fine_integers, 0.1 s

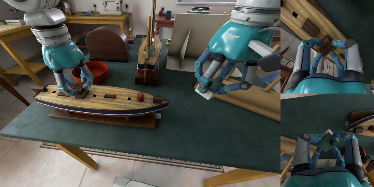R 380 -108 162, 1 1 -100, 71 71 1, 31, tips 0 -22 121, 27 0 121, 0 22 121, -26 0 121. L 356 248 117, 0 2 -100, 100 8 0, 38, tips 0 25 121, 24 0 122, 0 -26 122, -18 0 120. Base. Head 12 44. Camera 157 17 319, 70 15 -70, 21 -98 0
38039,-10798,16169,12031,28953,140,3085,0,-2234,12052,2681,0,12118,0,2191,12053,-2644,0,12128,35596,24779,11719,-21224,-23026,-213,3781,0,2501,12133,2430,0,12171,0,-2620,12198,-1798,0,11956,0,0,0,2098,7678

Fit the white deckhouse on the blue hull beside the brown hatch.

38028,-10807,16158,12040,28949,143,1593,0,418,10307,-1465,0,9269,0,-1484,9288,1488,0,9140,35579,24801,11315,-21248,-23049,-169,2281,0,-498,10154,-1570,-200,9171,200,1679,8896,1102,-200,10072,-10,1,2,2100,7673
